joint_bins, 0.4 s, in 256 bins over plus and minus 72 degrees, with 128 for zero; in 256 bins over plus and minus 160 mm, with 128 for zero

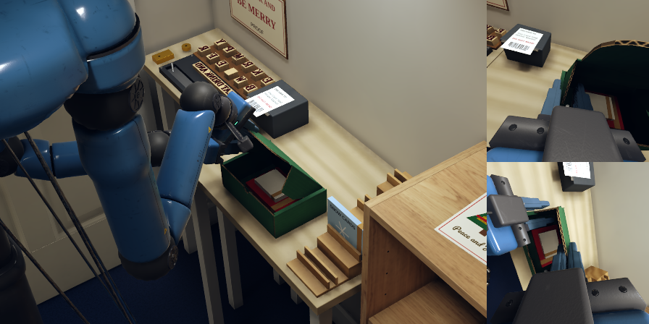R joints -33 -1 118 -11 -77 -56, 497 2 209, 62 18 -76, 78 -10 62, 7. L joints -27 -13 98 -47 -28 55, 520 75 119, 91 -9 -40, -8 -100 4, 25. Torso joints 772. Base. Camera -327 -1095 1284, 45 62 -65, 77 -64 -7

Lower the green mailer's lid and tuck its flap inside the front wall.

128 128 128 128 128 128 19 139 121 149 176 109 88 68 128 128 128 128
